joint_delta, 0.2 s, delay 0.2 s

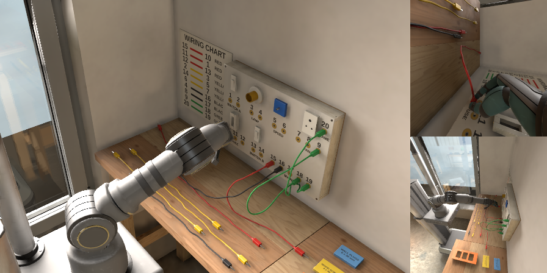R joints 21 59 49 85 12 9 -124, 636 210 129, 70 3 -71, -4 100 0, 1, tips 13 30 104, 13 50 105, 6 38 53. Torso joints 574. Base. Camera -183 -690 993, 52 64 -57, 77 -63 0

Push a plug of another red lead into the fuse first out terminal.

R489509492474497514502499t501506498i501493498m500500500 B500500500
